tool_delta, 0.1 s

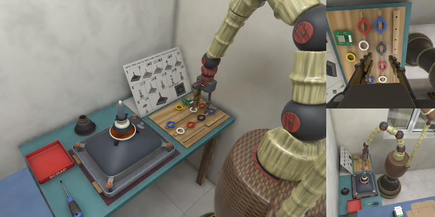R 239 742 932, -1 100 0, 67 0 -75, 53. Base. Camera 834, 3 63 77, 100 -5 0

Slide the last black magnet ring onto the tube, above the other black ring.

R519503524500501500500 B500500500
